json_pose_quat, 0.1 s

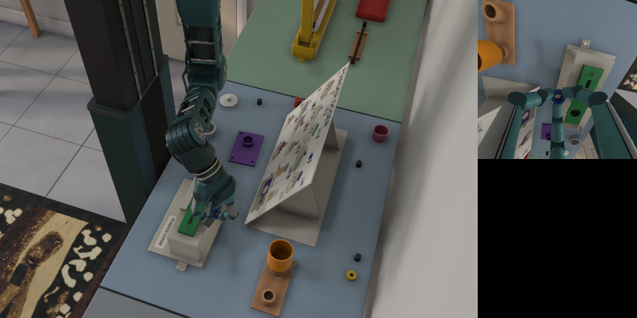R 186 -202 146, -2 4 -100, -96 29 3, 18, tips 0 -16 152, 16 9 152, -15 9 152. Base. Camera 452 -787 1159, -21 58 -78, 94 34 0
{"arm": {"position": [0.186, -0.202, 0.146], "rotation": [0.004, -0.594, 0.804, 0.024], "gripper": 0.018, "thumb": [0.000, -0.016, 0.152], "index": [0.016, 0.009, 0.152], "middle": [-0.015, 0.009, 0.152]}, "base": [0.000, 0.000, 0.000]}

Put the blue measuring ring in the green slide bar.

{"arm": {"position": [0.156, -0.170, 0.159], "rotation": [-0.004, -0.632, 0.775, 0.026], "gripper": 0.003, "thumb": [0.000, -0.006, 0.147], "index": [0.004, 0.002, 0.146], "middle": [-0.004, 0.001, 0.145]}}
